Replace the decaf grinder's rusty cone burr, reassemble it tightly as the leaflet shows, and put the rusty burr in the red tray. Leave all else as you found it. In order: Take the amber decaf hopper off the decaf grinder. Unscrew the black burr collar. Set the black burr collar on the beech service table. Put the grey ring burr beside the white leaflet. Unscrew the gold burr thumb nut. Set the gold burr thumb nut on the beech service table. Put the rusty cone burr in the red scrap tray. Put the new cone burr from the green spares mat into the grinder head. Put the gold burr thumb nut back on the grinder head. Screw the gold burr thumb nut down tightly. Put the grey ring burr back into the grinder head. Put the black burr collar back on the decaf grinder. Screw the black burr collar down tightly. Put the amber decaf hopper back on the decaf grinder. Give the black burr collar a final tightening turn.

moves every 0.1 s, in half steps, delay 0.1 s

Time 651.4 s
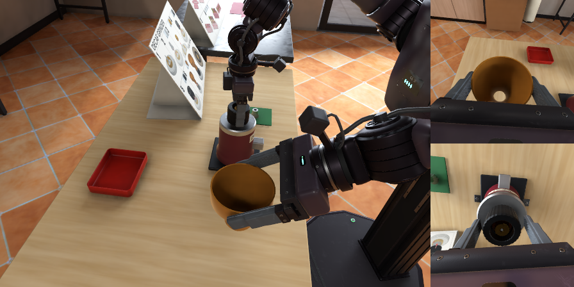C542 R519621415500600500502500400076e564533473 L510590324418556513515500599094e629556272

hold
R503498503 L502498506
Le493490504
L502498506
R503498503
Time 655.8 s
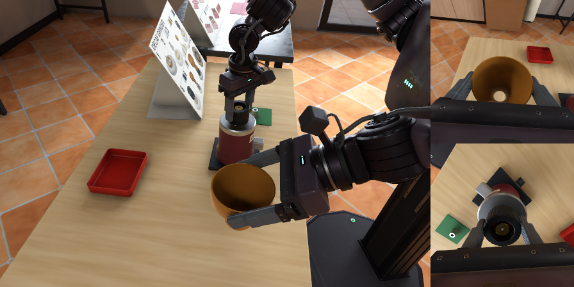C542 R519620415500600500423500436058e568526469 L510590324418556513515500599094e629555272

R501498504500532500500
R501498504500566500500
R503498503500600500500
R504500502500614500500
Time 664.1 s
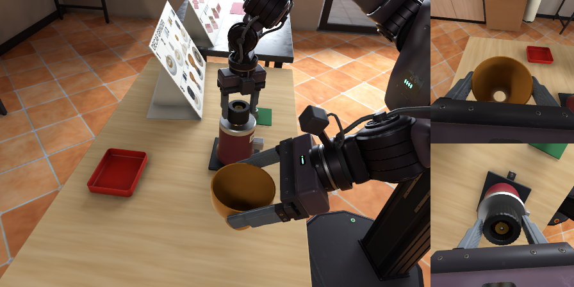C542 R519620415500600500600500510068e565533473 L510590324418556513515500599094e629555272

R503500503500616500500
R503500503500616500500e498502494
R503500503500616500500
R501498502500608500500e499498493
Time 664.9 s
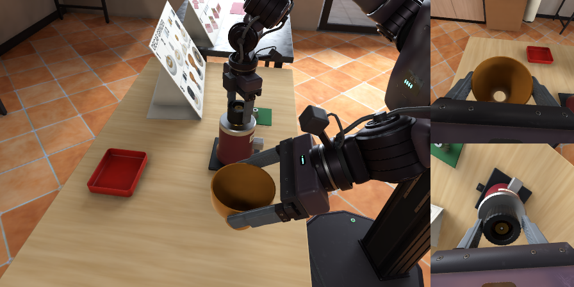C542 R519620415500600500546500411068e565532473 L510590324418556513515500599094e629555272

hold
R503500503500500500460
R503498503500498500460
R503498503500494500460
R501498502500486500500
R501500502500470500460e503492492
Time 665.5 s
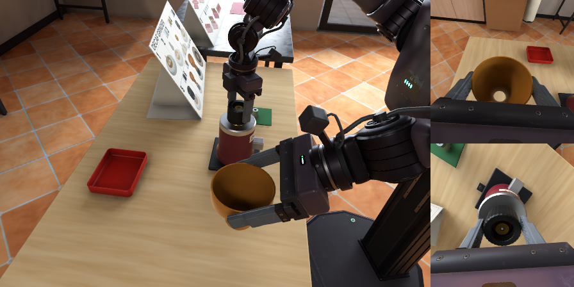C542 R520620416500600500551500414058e565532473 L510590324418556513515500599094e629555272

R501498502498434501490
R501498502500400500490
R501498502500386500490e510476484
R503498500497382500500e506486489
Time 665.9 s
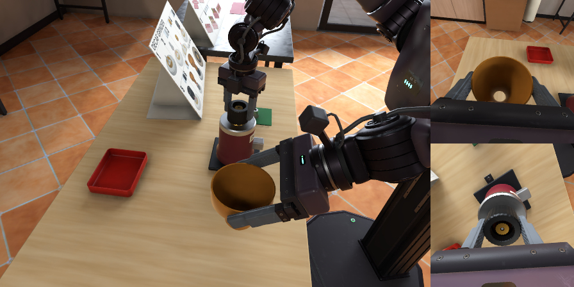C542 R519620416500600501593500464058e567528471 L510590324418556513515500599094e629555272

R503498500499382498500e499500496
R503498500499382498500
R504498502499382498500e497504497
R504498502499384498500
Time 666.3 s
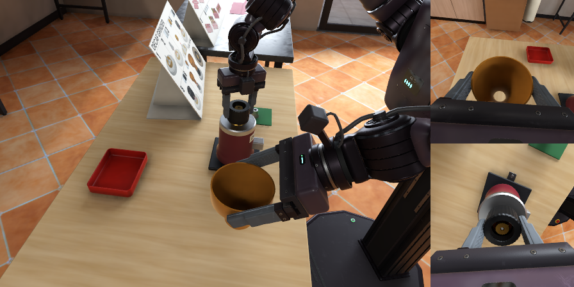C542 R519620416500600500586500550058e568527471 L510590324418556513515500599094e629555272

R506498500499382498500e496504495
R506498500499382498500e493508498
R506498500500382500500e495504494
R507498502502382499500e495504494
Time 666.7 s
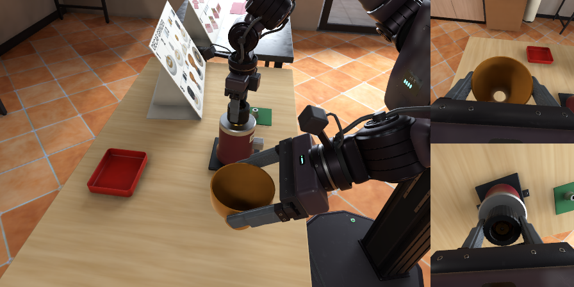C542 R519620415499600500514500599058e568527471 L510590324418556513515500599094e629555272

R505498503502384499500
R505498503502384499500e498502491
R505498503502382499500e495510497
R505498503502382499500
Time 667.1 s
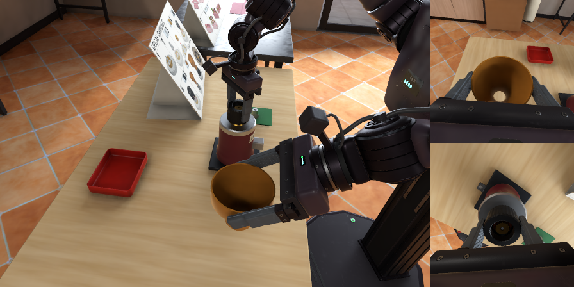C542 R519620415500600500432500573058e568527471 L510590324418556513515500599094e629555272

R505498503500382500500e496500493
R504498505500384500500e496502495
R504498505500384500500e498502494
R504498505500382500500e495506497
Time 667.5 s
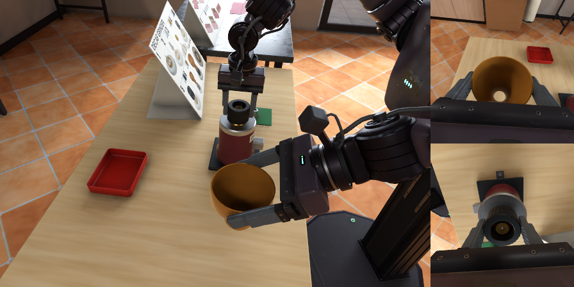C542 R519620415500600500400500493058e568527470 L510590324418556513515500599094e629555272

R504498505500382500500
R502498506500392500500
R502498506500432500500
hold
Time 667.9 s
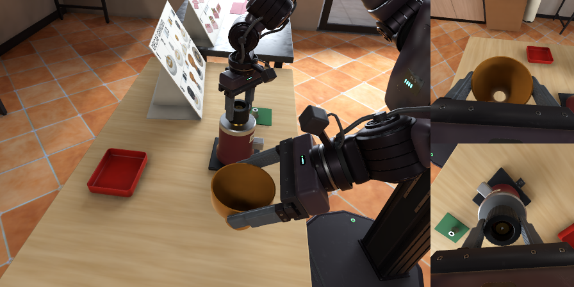C542 R519619415500600500432500427058e569525469 L510590324418556513515500599094e629555272

hold
hold
R501498504500502500510
R501498504500506500500
R501498504500516500500
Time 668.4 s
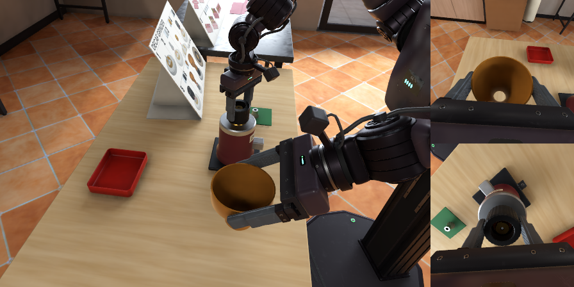C542 R519619415500600500432500426058e569525469 L510590324418556513515500599094e629555272

R501498504500532500500
R503500503500566500500
R503500503500598500500
R501500502500614500500
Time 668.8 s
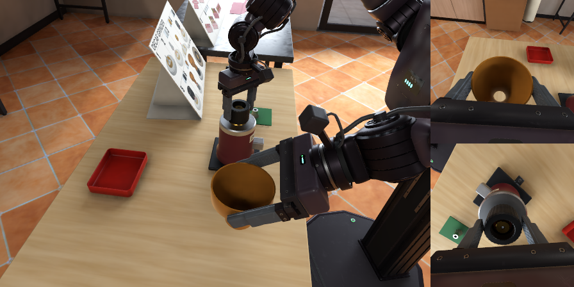C542 R520620416501600500410500456068e567528471 L510590324418556513515500599094e629555272

R501500502500616500500
R503498503501616502500
R503498503501616502500e496510498
R503500503500616500500
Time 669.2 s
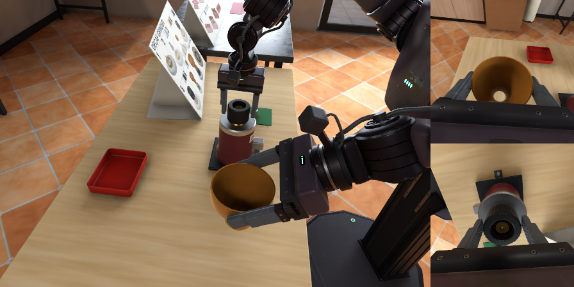C542 R519619416500600500409500542068e565532473 L510590324418556513515500599094e629555272

R503498500500614500500e498500494
R501498502500614500500e498498494
R503498503500616500500e500498494
R503500503500616500500e497504497
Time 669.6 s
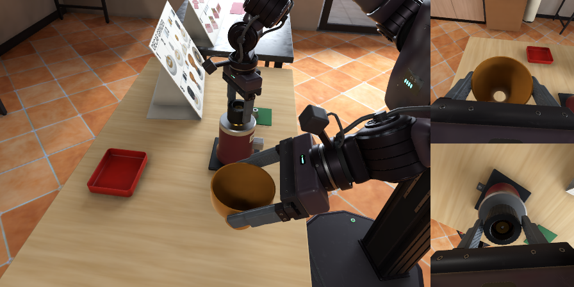C542 R519619415500600500474500597068e565532473 L510590324418556513515500599094e629555272

R501498502500616500500e499500496
R501498502500616500500
R503500503500616500500e499502496
R503500503500616500500e502494493
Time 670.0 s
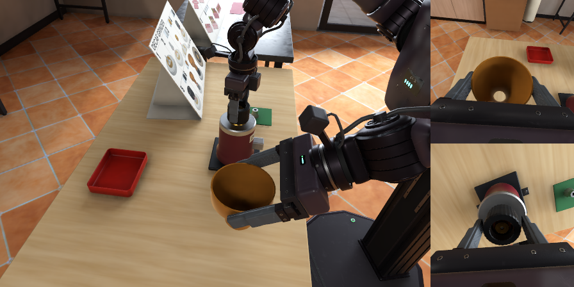C542 R519619415500600500559500581068e565533473 L510590324418556513515500599094e629555272

R504498502501614502500e499498493
R503498500500616500500e496504495
R501500502500616500500e496504495
R501500504500616500500e499498493
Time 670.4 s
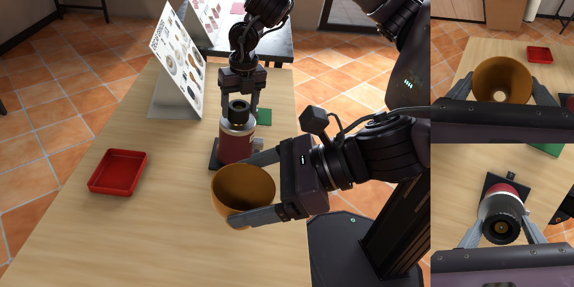C542 R519619415500600500600500506068e565532473 L510590324418556513515500599094e629555272

R503498503500616500500
R504498502500614500500e497502497
R503500503500608500500e498500494
R501498502500566500500
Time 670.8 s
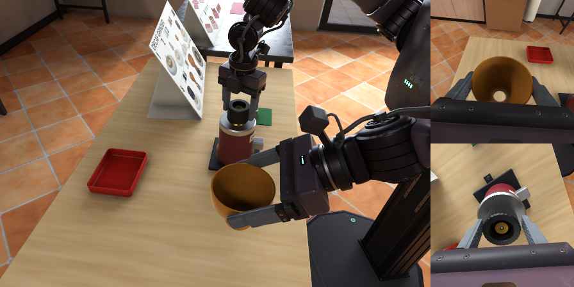C542 R520620416500600500569500427068e565532473 L510590324418556513515500599094e629555272

R501498502500522500500
hold
R503500503
hold
hold
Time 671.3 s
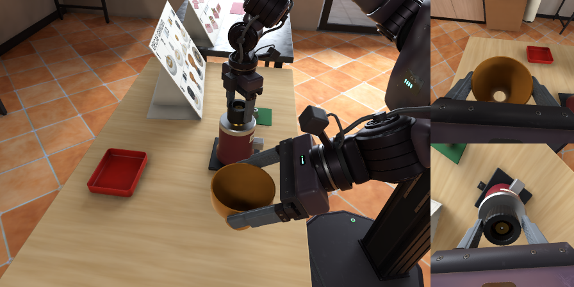C542 R520620416500600500554500416068e565533473 L510590324418556513515500599094e629555272

hold
R503500503
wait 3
R503498503500500500460
R503498503500496500460
R501498502498486501460
R501500502498470501500
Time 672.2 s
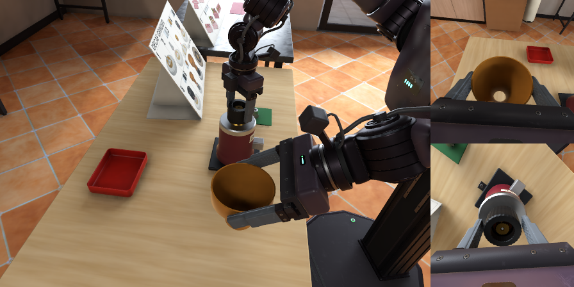C542 R520620416500600500558500418068e565533473 L510590324418556513515500599094e629555272

R503498503500434500500e505486488
R503498503500400500460
R503498503500386500490e511478482
R503498503500384500490
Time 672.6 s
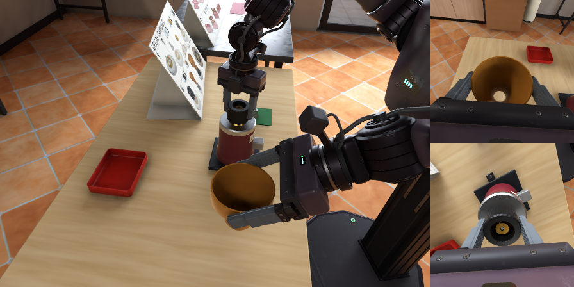C542 R519620416500600500596500471058e567529472 L510590324418556513515500599094e629555272

R504498502500384500490e504490489
R504498502500384500500e496502493
R504498502500382500500
R505498503500382500500e496502495
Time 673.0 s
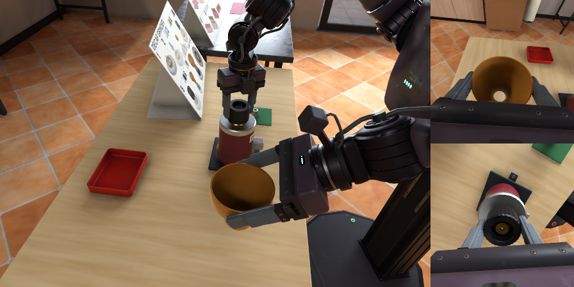C542 R519620416500600500583500556058e568527471 L510590324418556513515500599094e629555272

R505498503500382500500e493508498
R505498503500382500500e496504495
R505498503500382500500e496504495
R505498503500384500500
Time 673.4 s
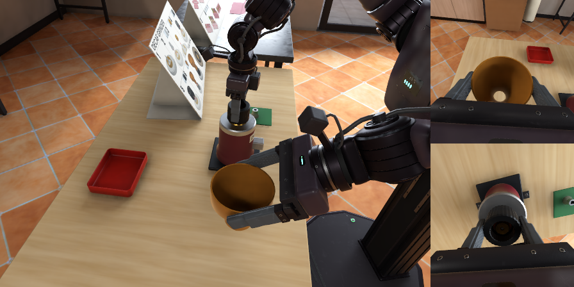C542 R519619415500600500507500600058e568527471 L510590324418556513515500599094e629555272

R507498505500384500500e498502494
R507498505500382500500e494510500
R507498505500384500500e497504497
R507498505500384500500e496504495
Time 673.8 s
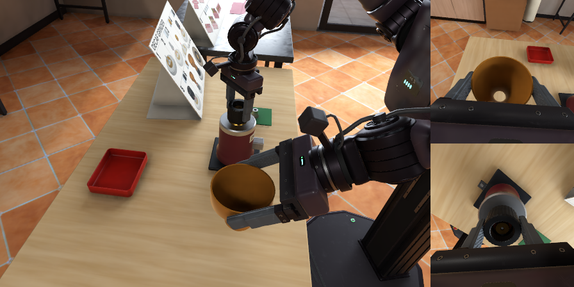C542 R519619415500600500427500568058e568527471 L510590324418556513515500599094e629555272

R505498506500384500500e498500494
R505498506500382500500e496502495
R505498506500382500500e495506497
R505498506502384499500e498502491
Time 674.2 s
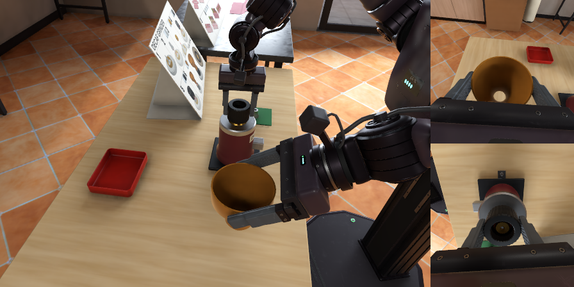C542 R519619415499600499401499485058e568527471 L510590324418556513515500599094e629555272

R502498506502384499500e504490483
R502498506502392499500
R502494506500432500500
R502490506
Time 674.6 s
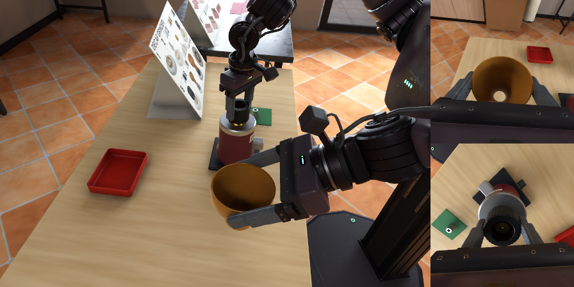C542 R520619415500600500437500423058e570524469 L510590324418556513515500599094e629555272

hold
R503496503
hold
hold
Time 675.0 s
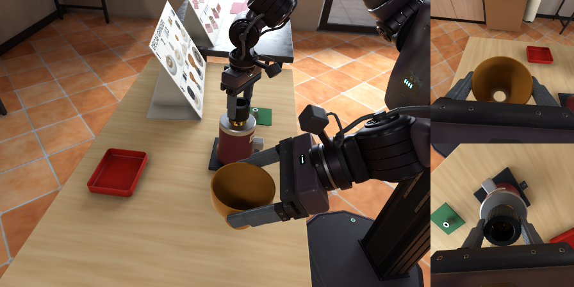C542 R520618416500600500437500422058e570524469 L510590324418556513515500599094e629555272

hold
hold
R501498502
hold
R503498500
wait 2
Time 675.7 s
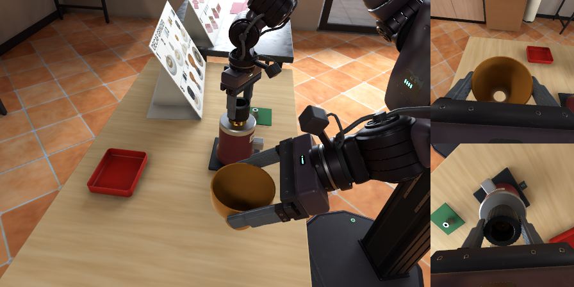C542 R520618415500600500437500422058e570524469 L510590324418556513515500599094e629555272

R501484502
R501468502
R503460503
R506460500
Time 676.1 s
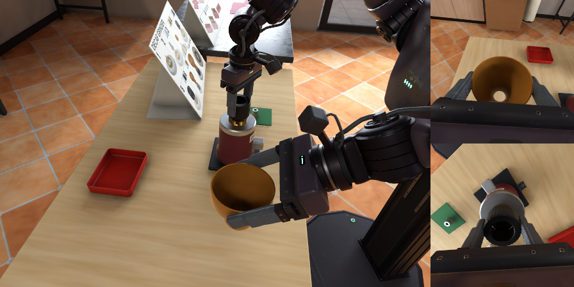C542 R519614415500600500437500422058e572521469 L510590324418556513515500599094e629555272

R520468477500506500500
R536484450500512500500
R551514428501518502500
R561542415500522500500
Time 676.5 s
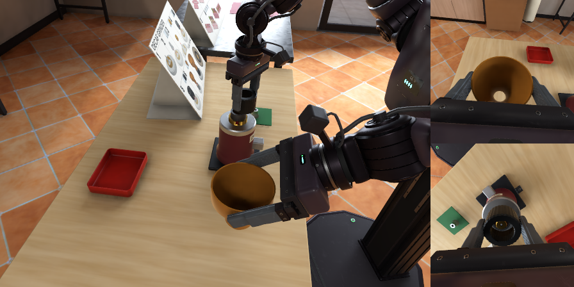C542 R525609408500600500432500426058e572520465 L510590324418556513515500599094e629555272

R561564415500520500500
R554576423500518500500
R544592438498514501500
R534604448498508501500
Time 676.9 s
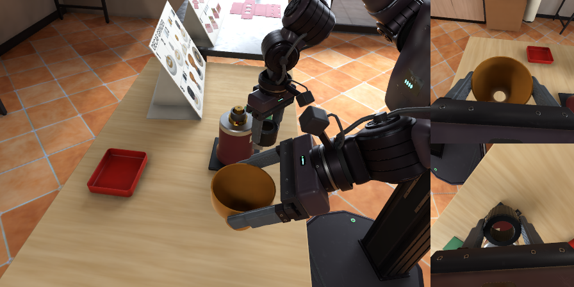C542 R537624389500600501422501437058e564529453 L510590324418556513515500599094e629555272

R528610459497504500500
R522606467497504500500
R513588481
R506566495
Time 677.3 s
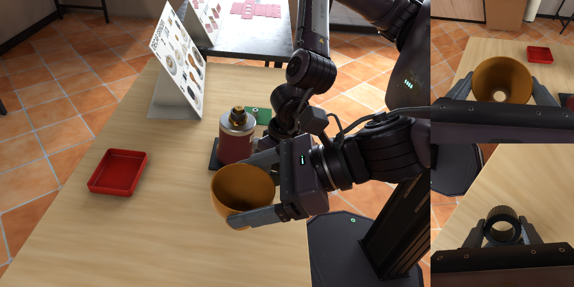C542 R543648380500600500420501440058e559543444 L510590324418556513515500599094e629555272

R503542500
R503526503
hold
hold
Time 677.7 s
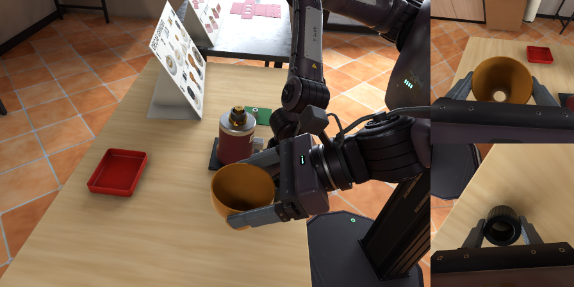C542 R543656380500600500420500440058e558547442 L510590324418556513515500599094e629555272

hold
R501502504500500500518
hold
hold
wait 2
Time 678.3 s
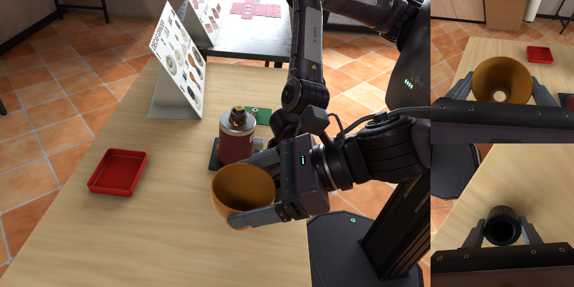C542 R543657380500600500420500440069e558547442 L510590324418556513515500599094e629555272

R501498502
R501488502e505490493
R501474502
R503462503
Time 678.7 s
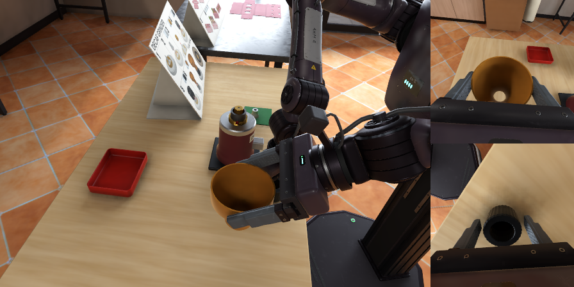C542 R543655380500600500420500440076e558545442 L510590324418556513515500599094e629555272

R503456503
R495444510495508504500
R483426523485520508500
R466416543474536510500
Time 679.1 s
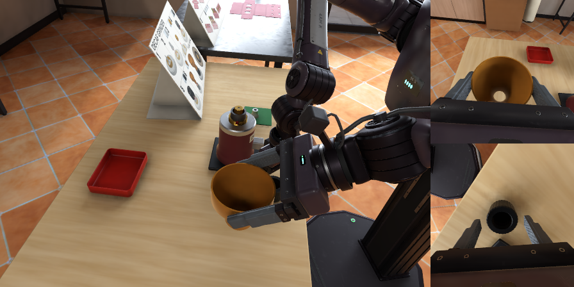C542 R542644381498600497417497444076e560538451 L510590324418556513515500599094e629555272

R452414558464548513500
R446414566457554511500
R445414567451556505500
R449418572448556501500
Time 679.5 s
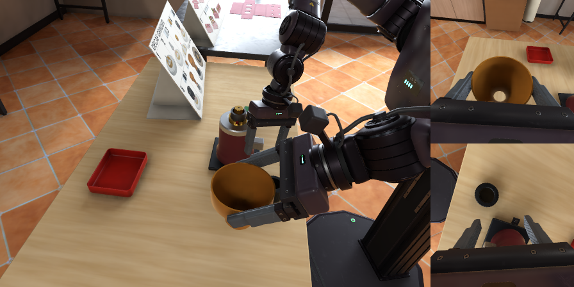C542 R531625394484595472404478482076e567537485 L510590324418556513515500599094e629555272

R458428580443552499500
R473446588442548495500e597564641
R493470592442540492500e613576622
R505486584445532489500
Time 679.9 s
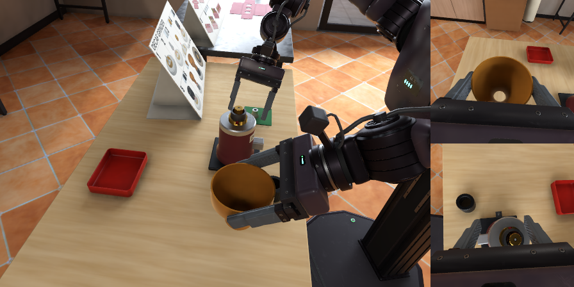C542 R523611411470577443405483528076e588551517 L510590324418556513515500599094e629555272

R499506554458524492500
R490522516473514494500
R488526486486506496500
R486526475
